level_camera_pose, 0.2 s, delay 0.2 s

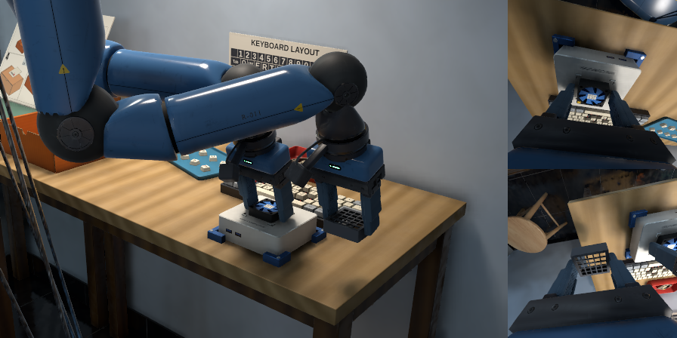R 153 385 823, 19 95 25, -79 0 62, 58. L 37 430 955, 19 95 24, -78 0 62, 64. Base. Camera 491, 1 36 93, 100 -3 0
R538596456519595525421500562058 L509608489519595524422500562064 B500500500

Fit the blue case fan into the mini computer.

R538596456519595525421500562043 L509605489520595524422500563064
